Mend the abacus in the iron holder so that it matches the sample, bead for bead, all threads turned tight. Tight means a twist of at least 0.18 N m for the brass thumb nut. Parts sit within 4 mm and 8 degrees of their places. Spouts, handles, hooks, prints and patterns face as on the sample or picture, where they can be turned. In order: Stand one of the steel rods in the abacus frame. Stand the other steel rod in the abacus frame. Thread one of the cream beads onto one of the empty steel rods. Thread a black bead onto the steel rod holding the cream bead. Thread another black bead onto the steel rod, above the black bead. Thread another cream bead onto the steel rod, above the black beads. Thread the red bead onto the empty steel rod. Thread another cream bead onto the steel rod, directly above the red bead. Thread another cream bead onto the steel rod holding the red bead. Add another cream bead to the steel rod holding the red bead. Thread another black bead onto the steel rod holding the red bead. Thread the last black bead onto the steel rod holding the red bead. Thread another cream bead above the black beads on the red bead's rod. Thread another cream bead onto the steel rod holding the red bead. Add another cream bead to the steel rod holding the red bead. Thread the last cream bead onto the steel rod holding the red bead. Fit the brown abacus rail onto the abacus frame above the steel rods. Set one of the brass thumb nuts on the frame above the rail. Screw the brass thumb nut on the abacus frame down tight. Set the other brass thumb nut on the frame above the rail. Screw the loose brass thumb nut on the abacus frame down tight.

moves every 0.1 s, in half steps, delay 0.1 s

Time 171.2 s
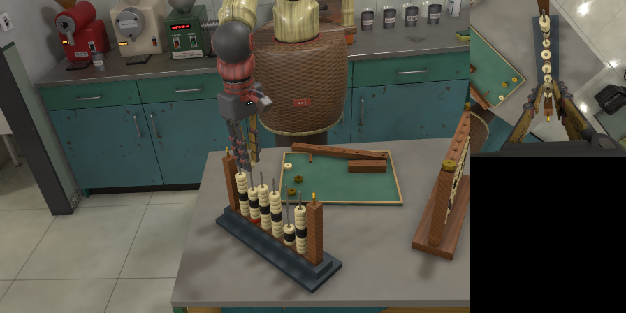C533 R494635453500600500425500434024e519512540

R502556504
R500566502
R500558504
R500538504498498502510
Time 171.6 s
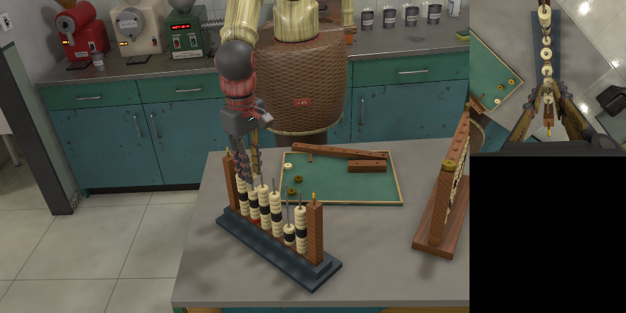C533 R494646453500600501425501434024e518517538

R500514504
hold
R502496504
hold
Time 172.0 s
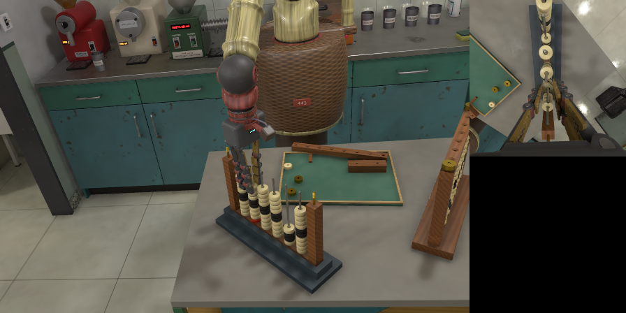C533 R494652453500600500426500433024e517520536

hold
hold
hold
hold
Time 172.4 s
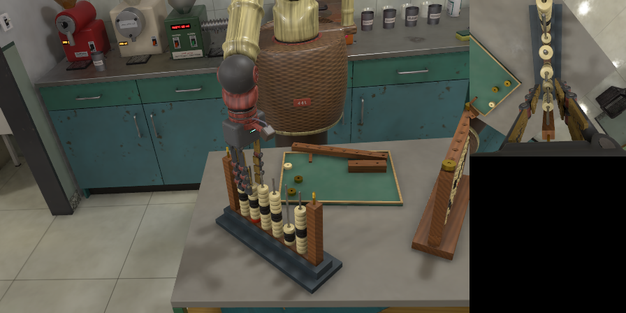C533 R494652453500600500426500433034e517520536

hold
hold
R502468502
R502436502
R502406502
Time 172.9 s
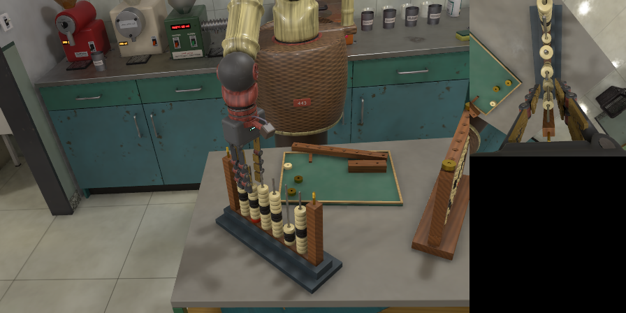C533 R494646453500600500426499433034e518517538

R505402512
R516422542
R528458573
R536498594
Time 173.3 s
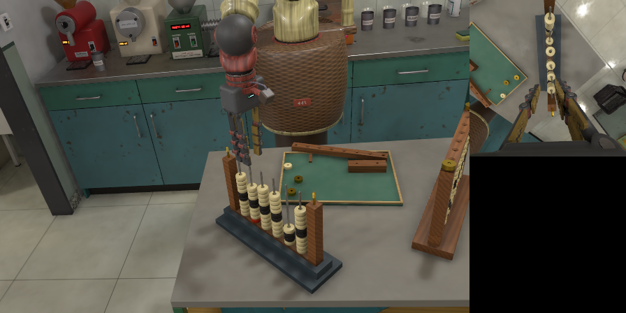C533 R497631461499600499426499433034e521504547

R538520596
R536542594
R531554585
R529564581502502498500
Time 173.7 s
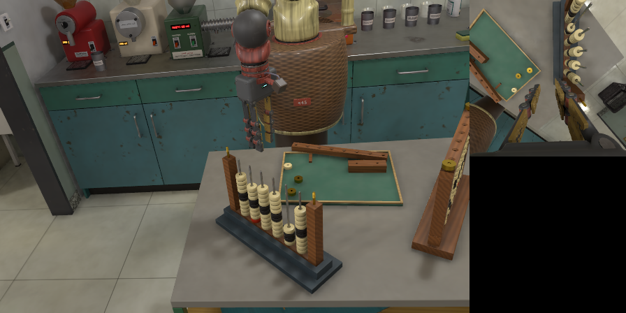C533 R504639479499600499426499433034e524498555

R529568579
R529568579
R527568579
R527566577
